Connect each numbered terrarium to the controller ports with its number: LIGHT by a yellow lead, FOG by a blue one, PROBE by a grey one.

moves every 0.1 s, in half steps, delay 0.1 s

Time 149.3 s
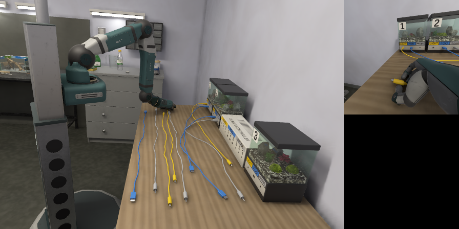C521 R502624598510569571599491495013t518527606i518566608m507543574e463505555

hold
hold
Rt499501500
hold
Rt499505500i500495500
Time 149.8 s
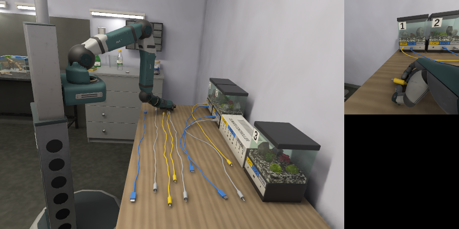C521 R502625598510569571600491495013t518527606i518566608m506544574e463505555

Rt500505500
Ri501495500
Ri501495500
Ri501495500
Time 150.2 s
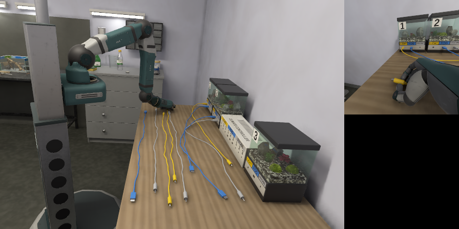C521 R502625598509569571600491495006t518532607i518562608m506544574e463505555

Rt499502500i500495500
Rt500503500i500500499
Rt500503500
Rt500504500
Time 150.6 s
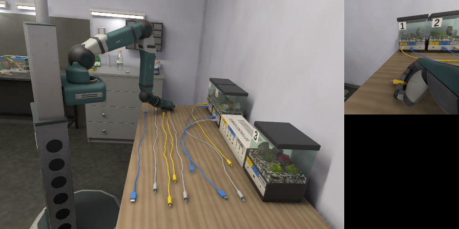C521 R502625598510569571599491495002t518534607i518559608m506544574e463505555

Rt500502498i500495498
Rt501508495i502489495m501500497
Rt501509494i502488494
Rt501510494i502488494m500500497
